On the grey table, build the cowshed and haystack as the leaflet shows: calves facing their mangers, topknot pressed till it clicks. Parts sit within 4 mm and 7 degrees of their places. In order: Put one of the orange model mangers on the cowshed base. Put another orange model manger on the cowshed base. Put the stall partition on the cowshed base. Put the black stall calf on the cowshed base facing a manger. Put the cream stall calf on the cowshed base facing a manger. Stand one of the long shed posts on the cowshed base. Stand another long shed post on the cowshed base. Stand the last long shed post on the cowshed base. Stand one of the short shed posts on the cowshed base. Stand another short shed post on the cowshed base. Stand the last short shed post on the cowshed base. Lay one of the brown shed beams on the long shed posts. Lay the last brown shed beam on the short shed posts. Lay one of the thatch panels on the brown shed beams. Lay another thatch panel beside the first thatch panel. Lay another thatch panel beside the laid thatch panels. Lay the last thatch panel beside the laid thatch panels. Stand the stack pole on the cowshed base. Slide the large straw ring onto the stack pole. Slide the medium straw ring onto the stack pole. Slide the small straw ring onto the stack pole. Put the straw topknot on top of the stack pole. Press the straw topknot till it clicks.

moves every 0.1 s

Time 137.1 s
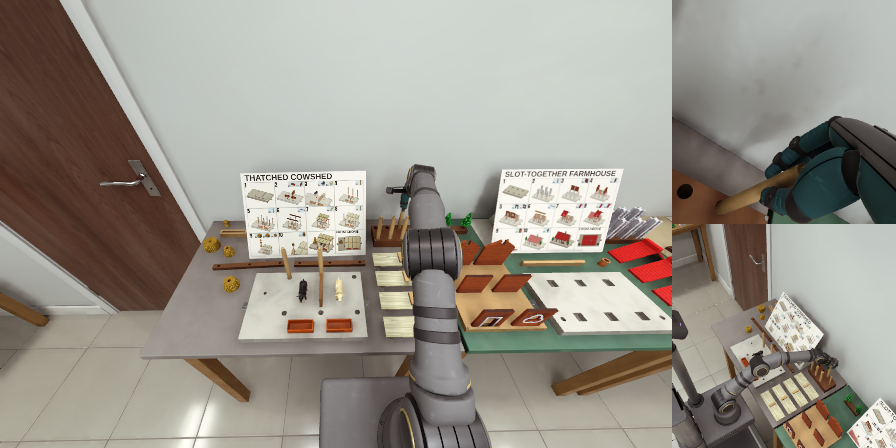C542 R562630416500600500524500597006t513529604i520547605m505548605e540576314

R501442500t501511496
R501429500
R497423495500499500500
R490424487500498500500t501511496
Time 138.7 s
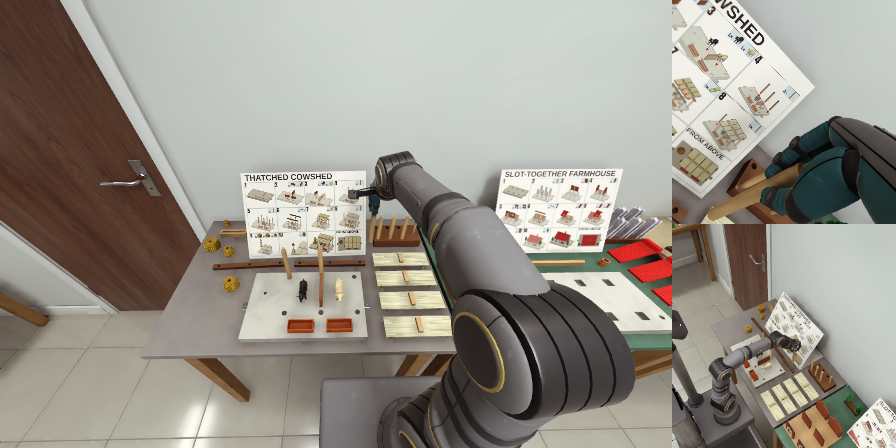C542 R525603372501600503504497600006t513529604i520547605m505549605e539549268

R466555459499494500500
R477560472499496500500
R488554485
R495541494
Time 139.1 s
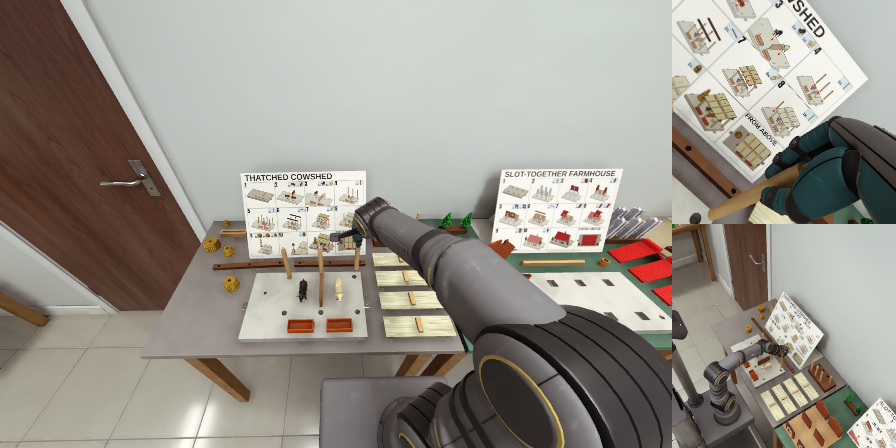C542 R515621361501600503499497600006t513529604i520547605m505549605e541549263

R499524498
hold
hold
hold
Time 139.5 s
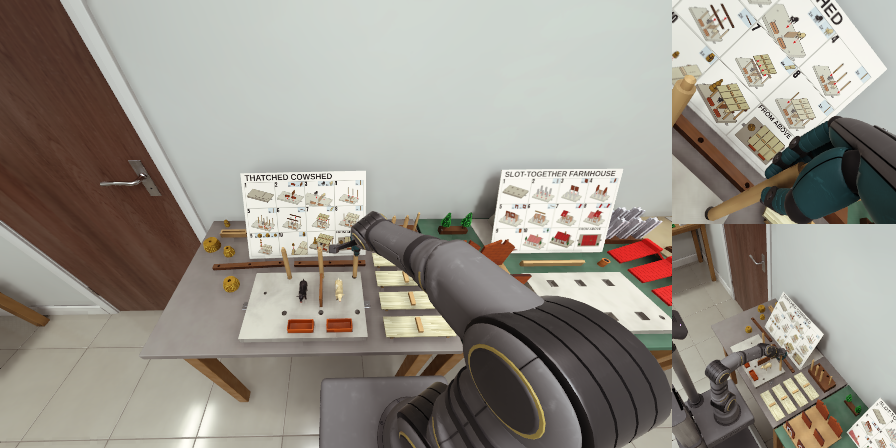C542 R515627360501600503498497600006t513529604i520547605m505549605e540549265

hold
R501500501
R500501502
R499502503
R499503502
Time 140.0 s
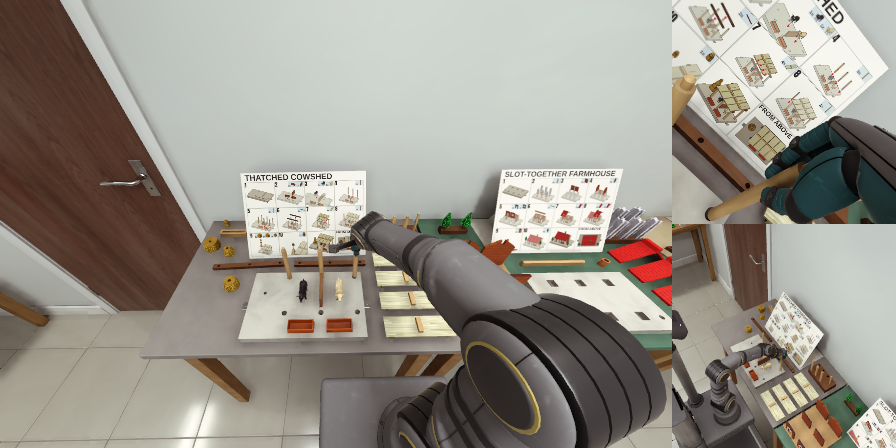C542 R515628361501600502499498600006t513529604i520547605m505549605e539549265

R500504502
R500505501
R501506501
R500507500
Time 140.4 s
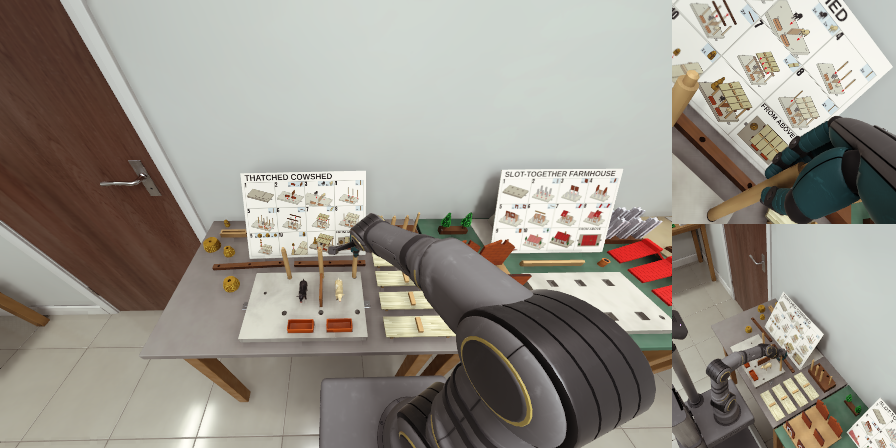C542 R515629361501600502498498600006t513529604i520547605m505549605e539549266

R501507500
R501507500501500500500
R501506500501500501500
R501505499
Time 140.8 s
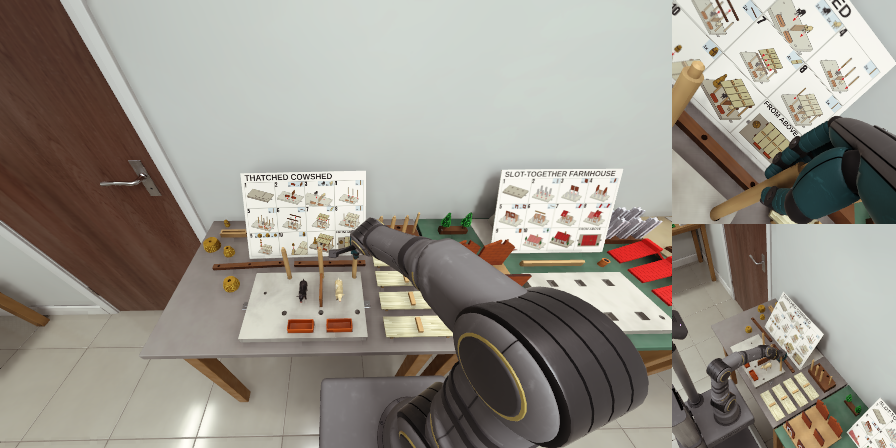C542 R515632361500600503499497600006t513529604i520547605m505549605e538549267

R502505498501500501500
R502505498501500501500
R502505499
R501504499501500501500
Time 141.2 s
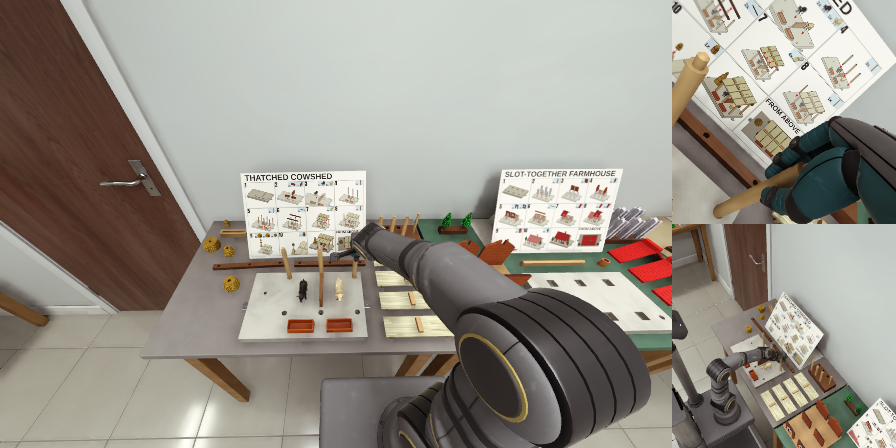C542 R515633360499600504499496600006t513529604i520547605m505549605e539549267

R501502500
hold
hold
Rt500507498i499495498m500496498
R501501501t500502500i500499500m500499500
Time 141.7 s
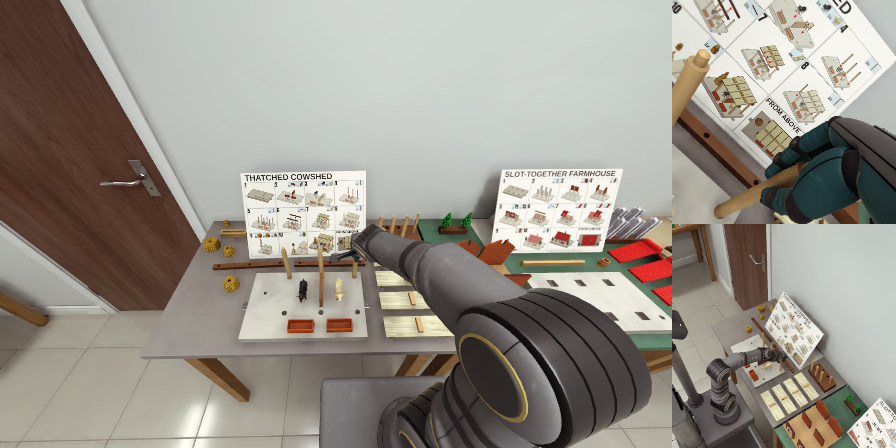C542 R515634360499600505499495600006t513529604i520547605m505549605e539549267

Rt500499500i500501500m500501500
R501500500t500499500i500502500m500502500
R500498500t500498500i500502500m500502500
R500496500t500498500i500503500m500503500
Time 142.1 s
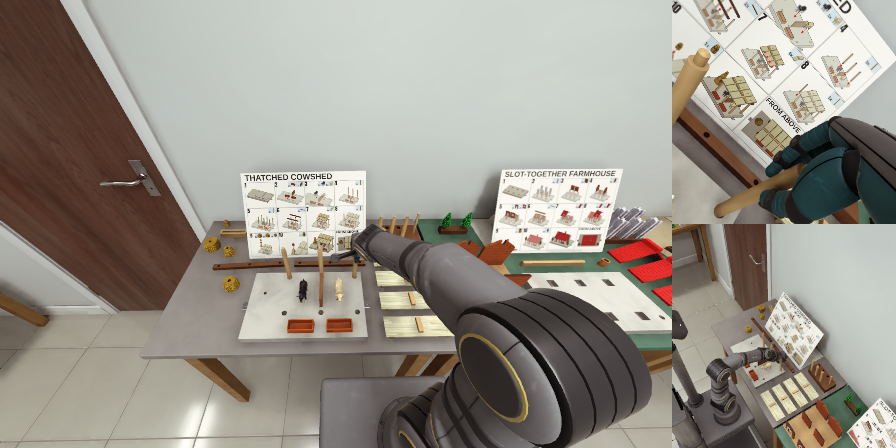C542 R515634360499600505499495600011t512527604i520550605m505551605e539549267

R500489501t500494500i500508500m500507500
R501481501t500494500i500509500m500507500
R501468500i500507500
R501457501
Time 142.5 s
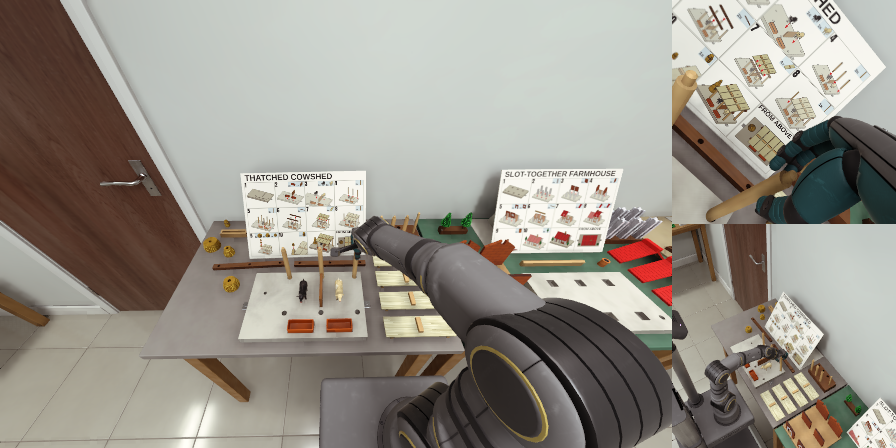C542 R515627360499600505499495600024t512521604i520558605m505558605e540549264

R504449507m500501500
R509450516t501499500m500501500
R521468534499500500500
R531491551498500499500
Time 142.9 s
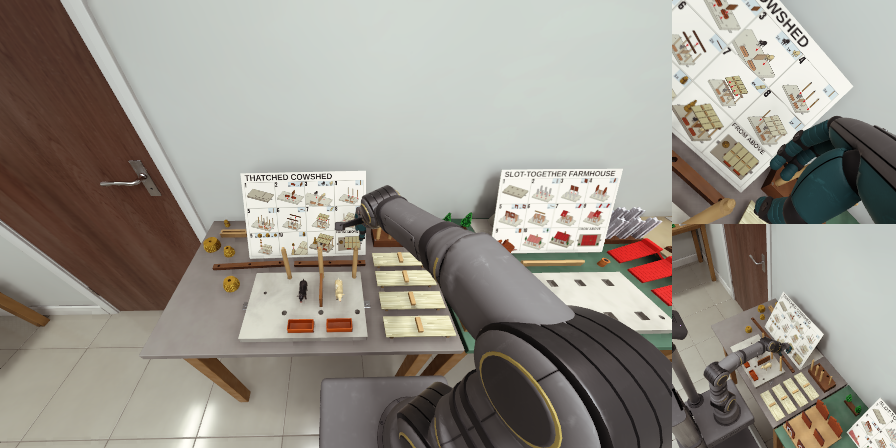C542 R519613367499600504499496600026t513520604i520559605m505559605e541549263

R539509565497500499500
R543517571
R544518571498500499500e481522569
R542518567e489528567
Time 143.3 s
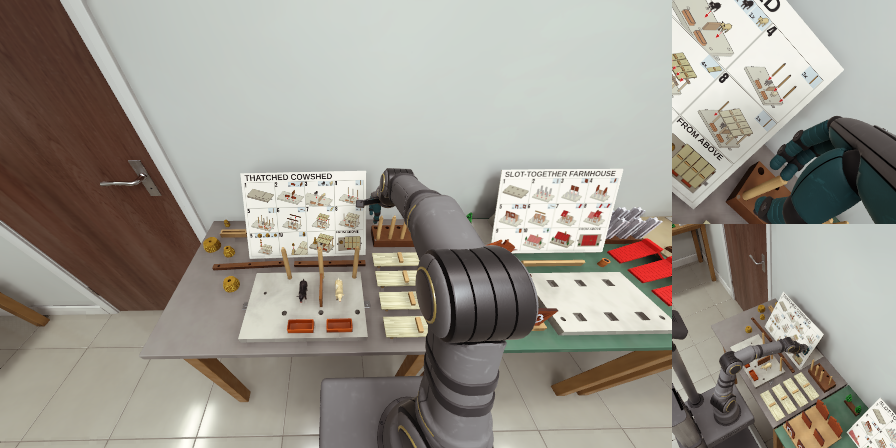C542 R532617389500600500499500600026t513520604i520559605m505559605e534553283

R534515555
R525512540500500500500
R515507523
hold
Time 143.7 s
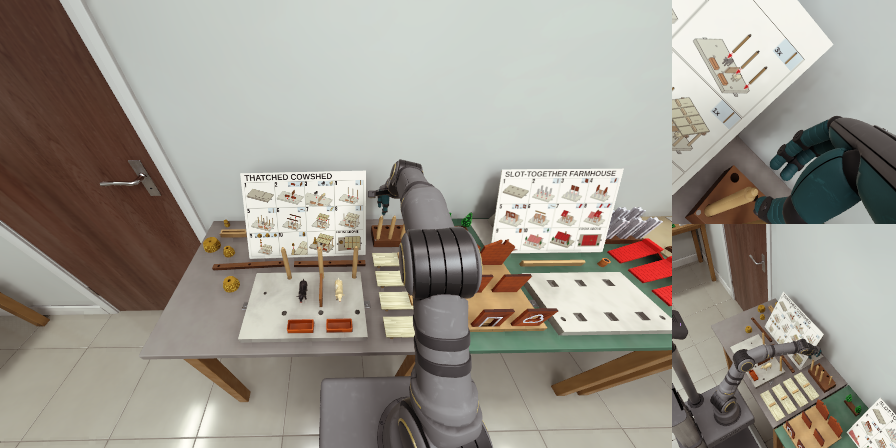C542 R540621401500600500498500600026t513520604i520559605m505559605e533561298

hold
hold
hold
hold
R501501500
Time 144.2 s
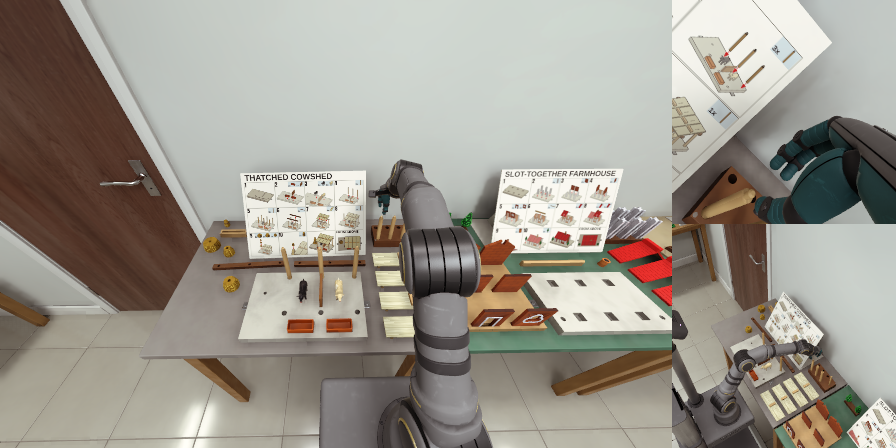C542 R540621402500600500499500600026t513520604i520559605m505559605e534561299

R501506500
R501513500
R500523500
R500531501
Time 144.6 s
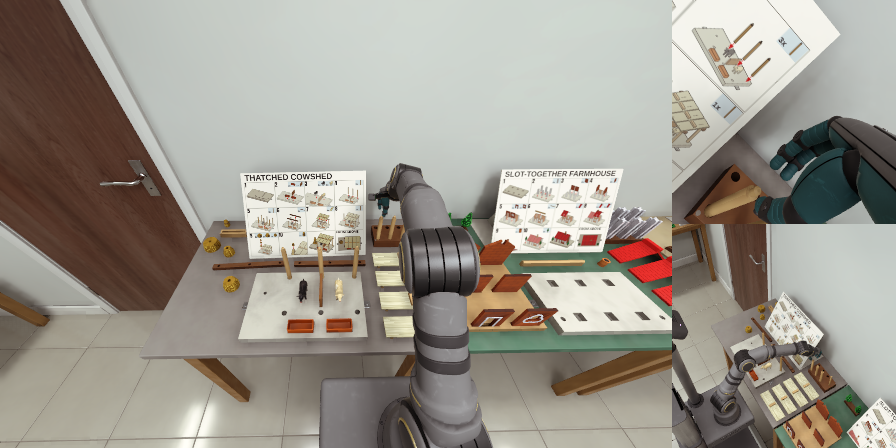C542 R540625402500600500499500600026t513520604i520559605m505559605e534562299

R500536500
R500536500t500502500i500498500m500498500
R501532500t500503500m500499500
R501525500t500501500i500498500m500499500
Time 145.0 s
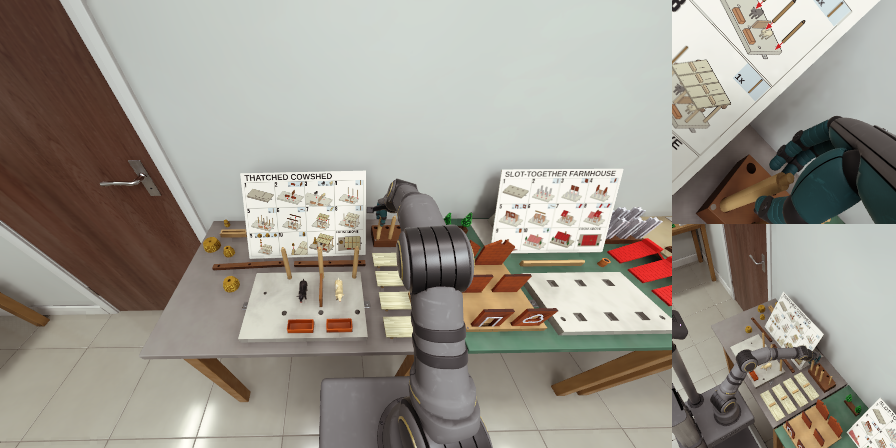C542 R540636402500600500499500600024t513521604i520558605m505558605e534564302

R500516500t500504500i500495500m500496500
Ri500495500
Ri500494500m500496500
Rt500503500i500494500m500496500
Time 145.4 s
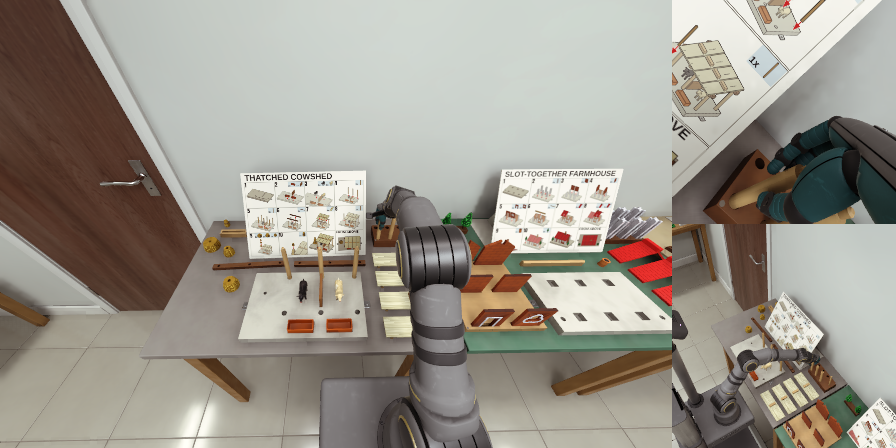C542 R540640402500600500499500600016t513525604i520552606m505554605e534565303

R501500500t499503500i500494500m500496500
Rt499503500i500494500m500496500
Rt500504500i500494499m500495500
Rt500499500i500494499m500495500
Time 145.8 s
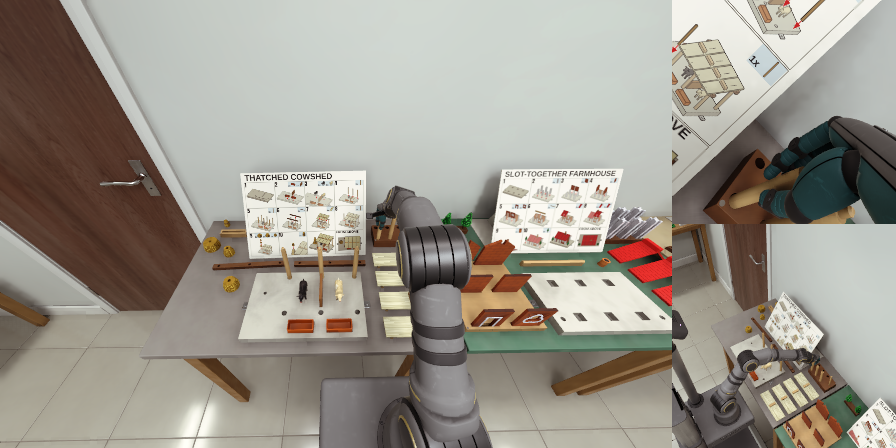C542 R540640402500600500499500600009t512527604i520546606m505550605e534565303

Rt500502499i499498499m500499499
Rt501508498i499497499m500498499
Rt502515495i498496498m500497497
Ri499495498m500495498
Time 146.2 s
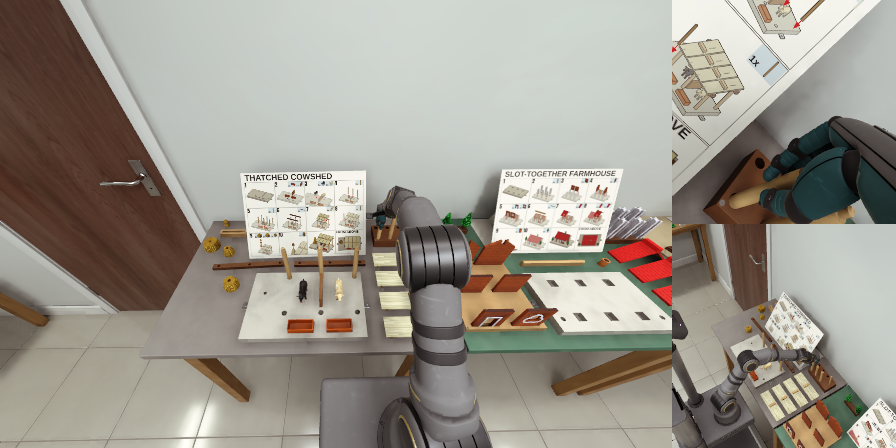C542 R540640402500600500499500600006t513528604i520545605m505549605e534565303

Rt501513496i498493498m500494497
hold
hold
Rm499493497
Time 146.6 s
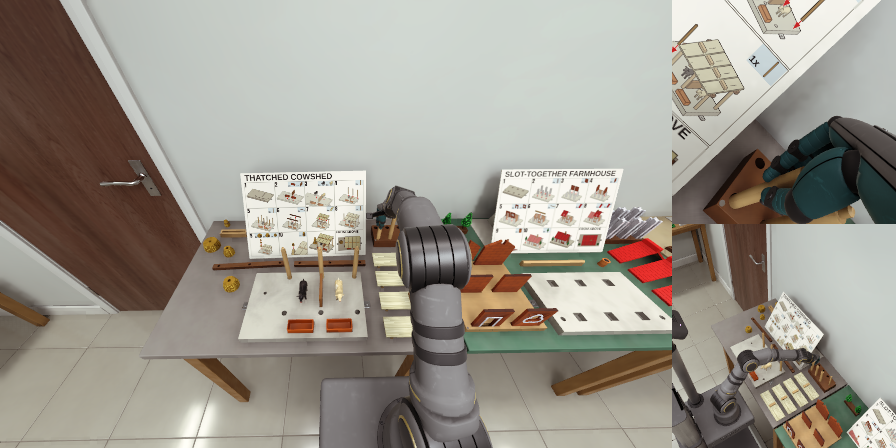C542 R540640402500600500499500600005t512529604i520544606m506549605e534565303

hold
hold
R501491500
R500481500
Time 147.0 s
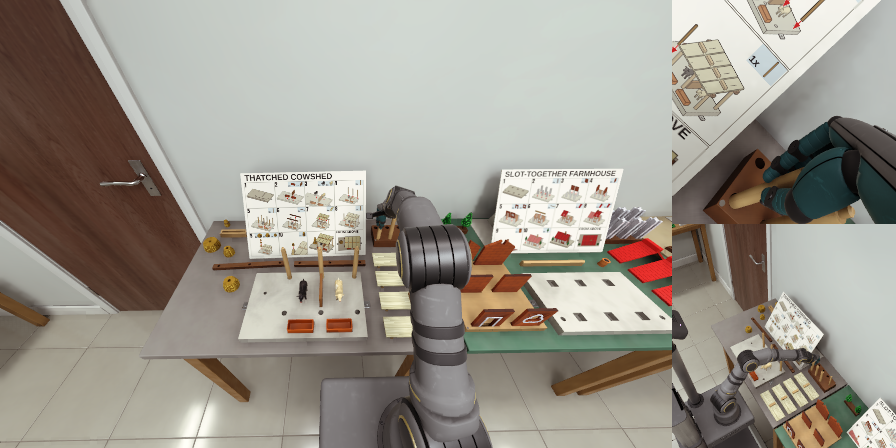C542 R540640402500600500499500600005t512529604i520544606m505549605e534564303

R500466499
R498454498500499500500
R489444490500497500500
R479439480500493500500
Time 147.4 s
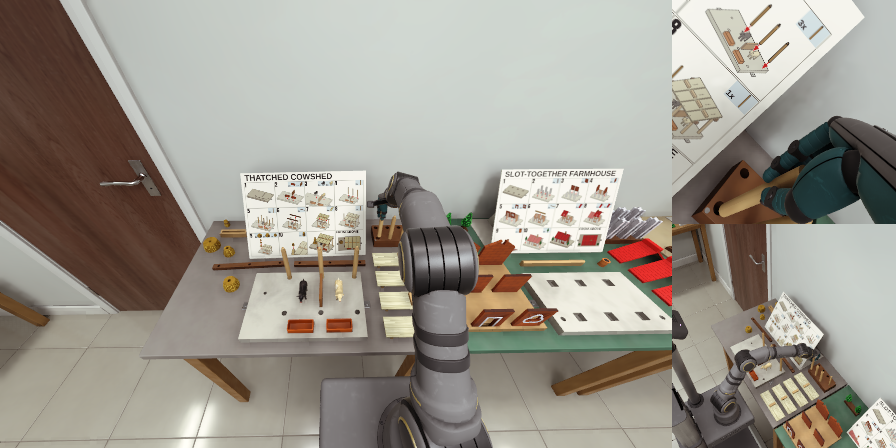C542 R539627401500600500497500600005t512529604i520544606m505549605e534561299

R467442468500490500500
R458449459500487500500
R452458454500486500500
R448464450500485500500
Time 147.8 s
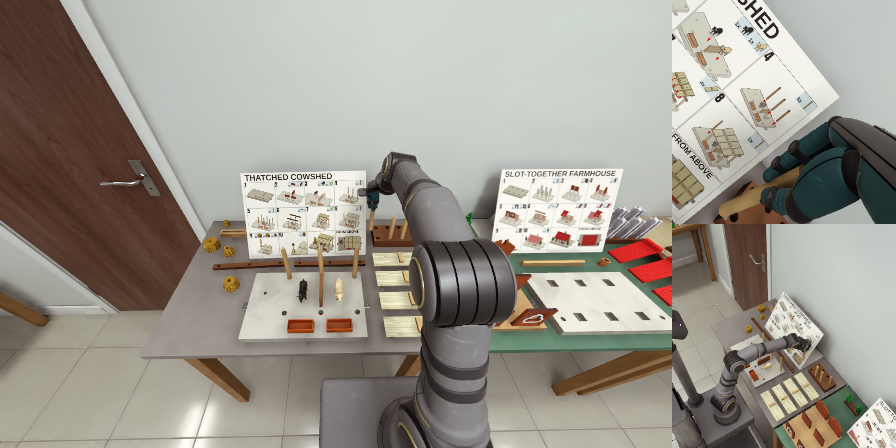C542 R527609389500600501485499599005t512529604i520544606m505549605e534554286

R447469449500484500500
R446471448500484500500
R445475447500483500500
R444478447500483501500
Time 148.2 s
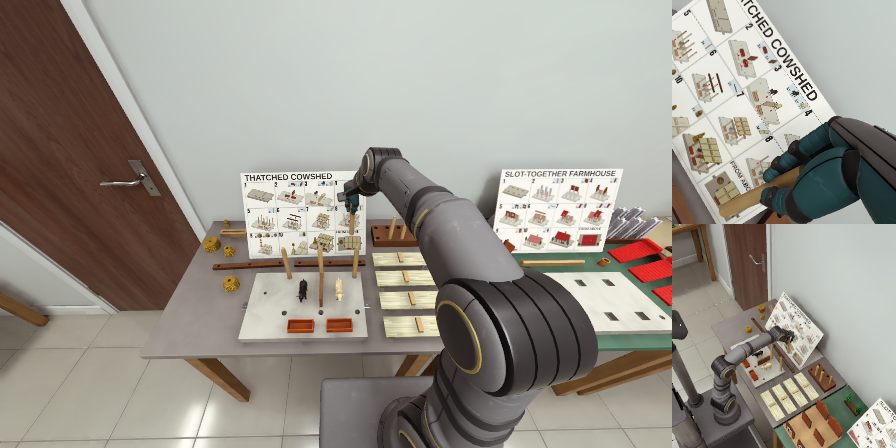C542 R509600372500600502468499595005t512529604i520544606m505549605e537550271

R443482446500483501500
R443485446500483500500
R443489446500483500500
R443493445500483500500
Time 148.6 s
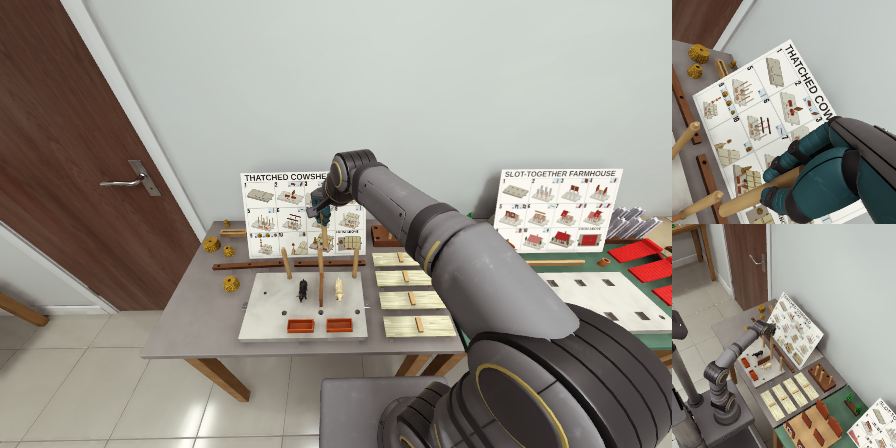C542 R490594355500600502450498587005t512529604i520544606m505549605e540549262

R442499445500483500500
R443507446500483500500
R449523452500484500500
R457540459500486500500
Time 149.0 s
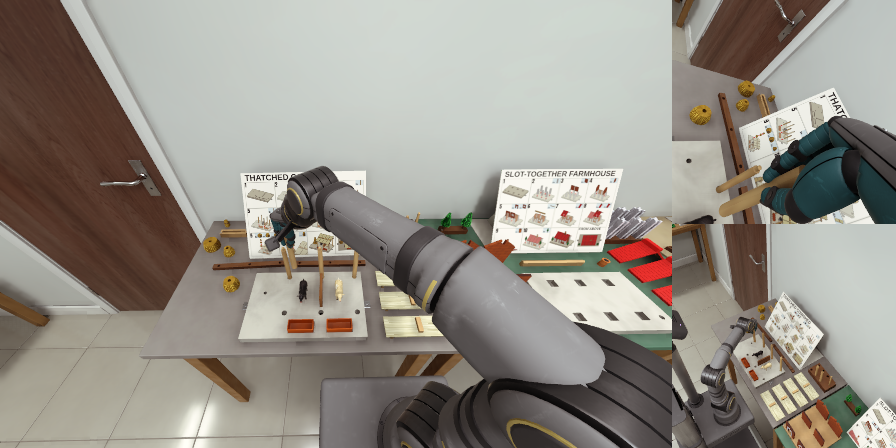C542 R471596337500600503435498576005t512529604i520544606m505549605e542549259

R470557471
R482569483500494501500
R493574493
R499573498
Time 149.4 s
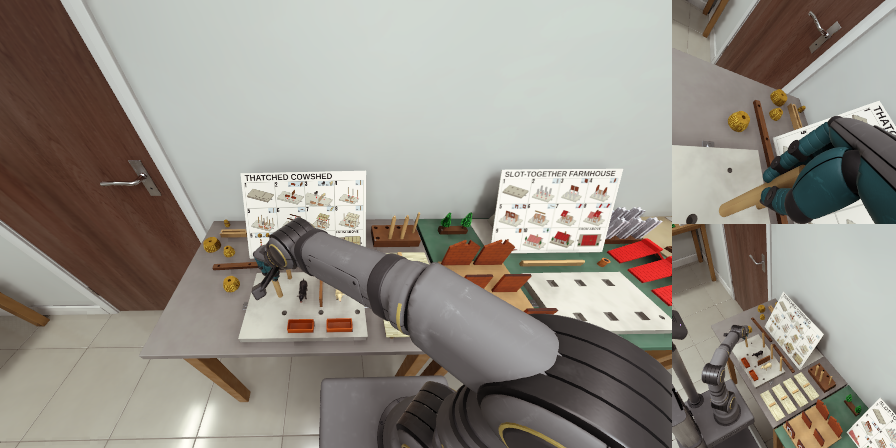C542 R463616330499600503428497569005t512529604i520544606m505549605e539549261

R501559499
R501542500
R501524500
hold
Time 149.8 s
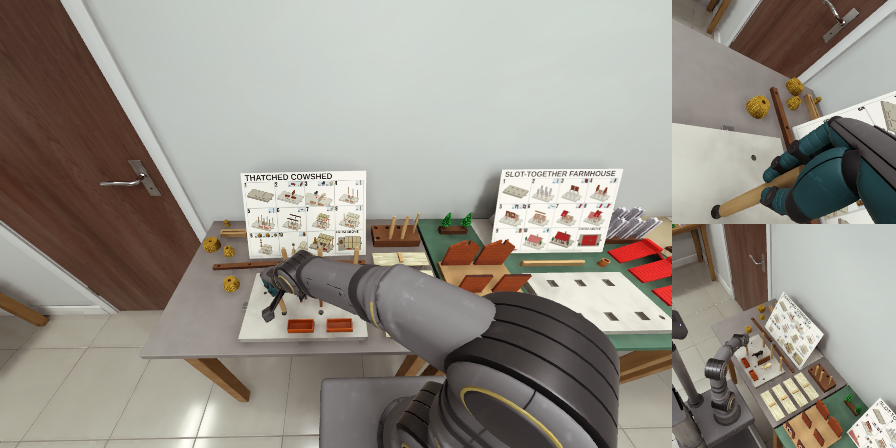C542 R463633329499600503428497569005t512529604i520544606m505549605e535549265

hold
Rt500512496i499494497
hold
hold
